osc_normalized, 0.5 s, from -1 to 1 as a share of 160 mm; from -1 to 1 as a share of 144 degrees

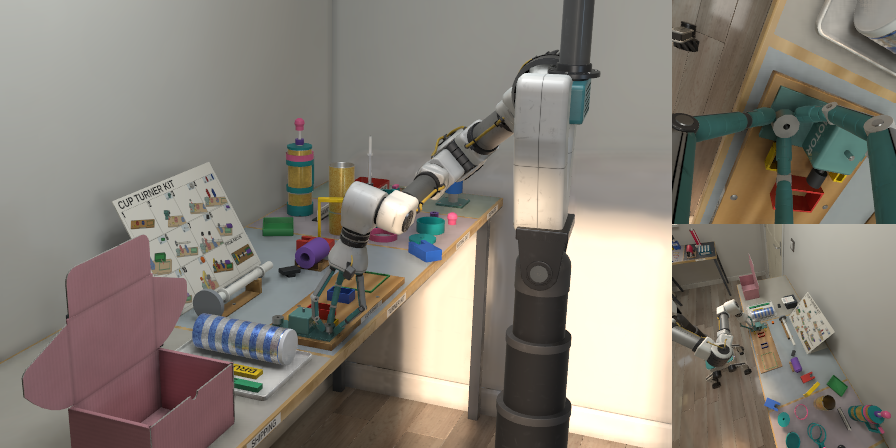R 451 -102 40, 25 -2 -97, 95 -20 25, 21, tips 0 -16 199, 15 9 200, -15 9 199. Base. Camera -169 1739 869, 30 -91 -30, -95 -32 0

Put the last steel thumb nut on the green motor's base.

[-0.002, 0.000, 0.020, -0.045, 0.004, 0.169, 0.69, 0.000, -0.071, 0.016, 0.098, 0.046, 0.029, -0.085, 0.060, 0.029, 0.000, 0.000, 0.000]
